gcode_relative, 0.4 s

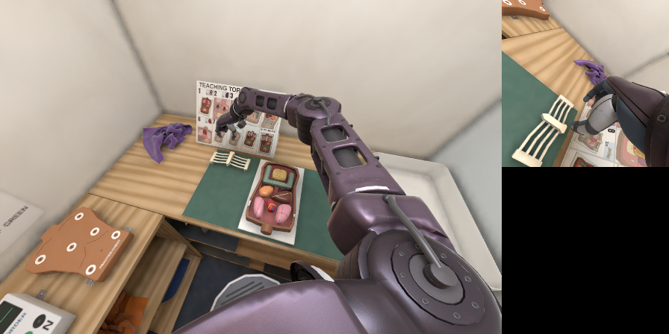R 649 -158 181, 0 0 -100, 63 77 0, 27, tips 13 12 104, 13 67 105, 6 37 62, -8 34 55, -18 32 50. Base. Camera 120 -32 675, 56 -24 -79, -40 -91 0

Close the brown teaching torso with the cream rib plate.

G91 G1 X0.6 Y0.1 Z-11.7 A0.0 B0.0 C0.0 S26.9
